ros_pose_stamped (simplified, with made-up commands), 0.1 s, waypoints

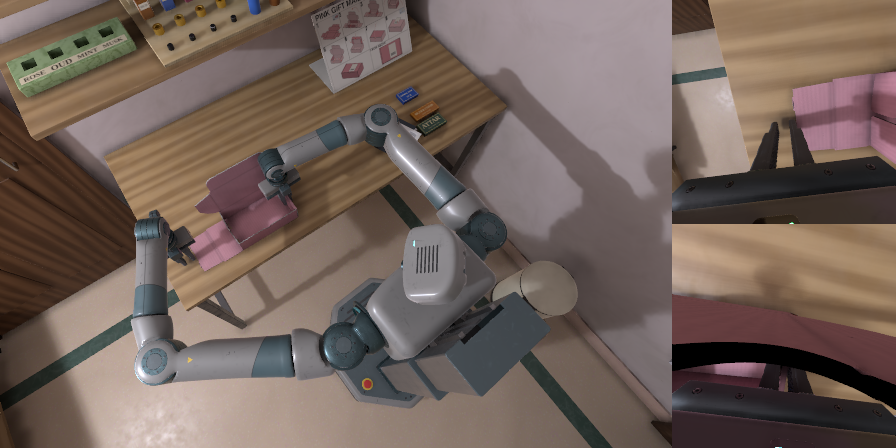R 600 77 23, 0 -6 -100, -5 -100 6, 11. L 619 466 25, 0 0 -100, -4 -100 0, 20. Base. Camera 41 302 1205, 30 -24 -92, -61 -79 1
right_pose: {position: {x: 0.6003, y: 0.0767, z: 0.0234}, orientation: {x: 0.999, y: -0.024, z: 0.001, w: 0.031}}
right_gripper: {position: 0.0114}
left_pose: {position: {x: 0.6187, y: 0.4657, z: 0.0248}, orientation: {x: 1.000, y: -0.021, z: -0.001, w: 0.000}}
left_gripper: {position: 0.0196}
base: {forward: 0.0000, left: 0.0000, turn_left: 0.000}

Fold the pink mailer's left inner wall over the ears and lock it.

right_pose: {position: {x: 0.6008, y: 0.0755, z: 0.0195}, orientation: {x: 0.999, y: -0.023, z: -0.002, w: 0.047}}
right_gripper: {position: 0.0076}
left_pose: {position: {x: 0.6179, y: 0.4654, z: 0.0242}, orientation: {x: 1.000, y: -0.021, z: -0.001, w: 0.000}}
base: {forward: -0.0001, left: -0.0001, turn_left: -0.001}
